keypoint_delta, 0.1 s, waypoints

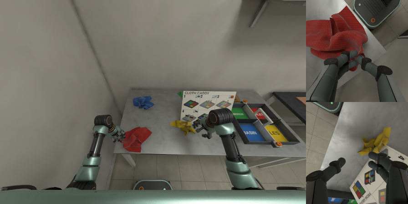R 303 618 296, 0 98 18, -50 -15 85, 50, tips 0 -34 145, 12 33 147, -12 33 147. L -231 730 288, 20 98 -4, -71 12 -69, 0, tips 0 7 146, 12 -7 148, -12 -7 146. Base. Head 0 49. Camera 1620, 0 75 66, 100 0 0

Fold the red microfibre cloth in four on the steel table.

R500500500t500500500i500500500m500500500 L500500500500501500500501500t500478488i500522489m500516492 B500500500 E497502
